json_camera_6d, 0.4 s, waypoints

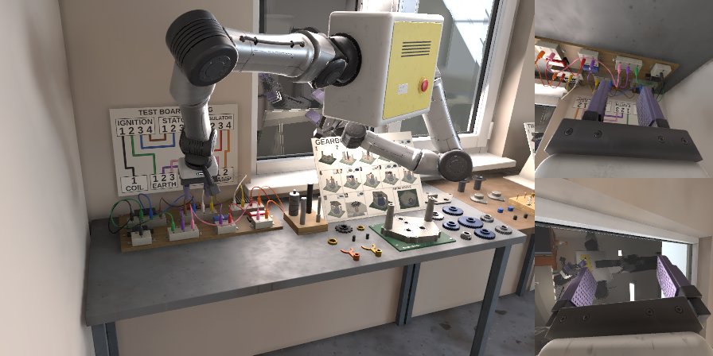R 158 -251 1450, -73 -63 26, 12 -49 -86, 94. L -192 35 1155, -15 74 66, -94 10 -33, 45. Base. Camera 1411, 3 -94 -35
{"right": {"position": [0.158, -0.251, 1.450], "rotation": [-0.669, 0.603, -0.434, 0.118, -0.491, -0.863], "gripper": 0.094}, "left": {"position": [-0.192, 0.035, 1.155], "rotation": [0.305, 0.668, -0.678, -0.940, 0.097, -0.327], "gripper": 0.045}, "base": [0.000, 0.000, 0.000]}

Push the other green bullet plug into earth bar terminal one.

{"done": true}
